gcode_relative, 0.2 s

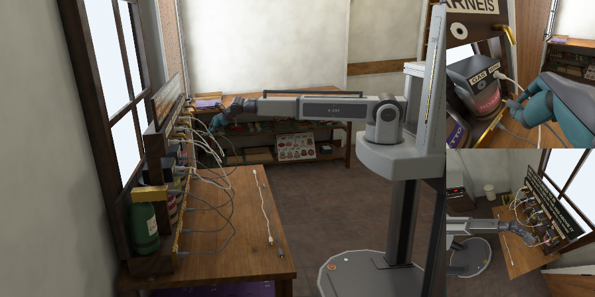R 802 -290 295, 60 12 -79, 20 -98 0, 0, tips 20 36 122, 18 61 122, 7 33 70, -8 29 64, -17 31 56. Base. Camera 699 1330 798, 2 -94 -34, -100 1 -8

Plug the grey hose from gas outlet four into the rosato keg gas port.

G91 G1 X29.1 Y-3.7 Z2.6 A-0.3 B0.1 C-2.0 S0.0
